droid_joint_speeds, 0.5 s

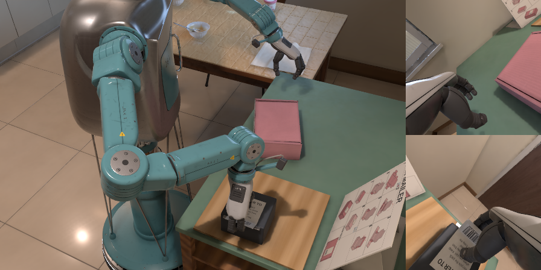R joints 30 73 -39 115 61 -98 144, 370 -417 905, 13 35 -93, -31 -88 -37, 42, tips 15 18 124, 21 75 125, 4 75 125. L joints 63 52 -72 111 41 -63 50, 511 207 927, 0 0 -100, -98 22 0, 46, tips 15 -17 124, 22 -77 125, 4 -77 125. Torso joints 345. Base. Camera 345 -1098 1780, -8 74 -66, 100 9 -2

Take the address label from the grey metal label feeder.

[0.01, 0.02, 0.02, 0.01, 0.03, -0.03, 0.00, 0.73, 0.000, 0.011, 0.000, 0.000, -0.015, 0.000, 0.000, -0.015, 0.000, 0.00, 0.00, 0.00, 0.00, 0.00, 0.00, 0.00, 0.52, 0.000, 0.000, 0.000, 0.000, 0.000, 0.000, 0.000, 0.000, 0.000, 0.000, 0.000, 0.000, 0.000]
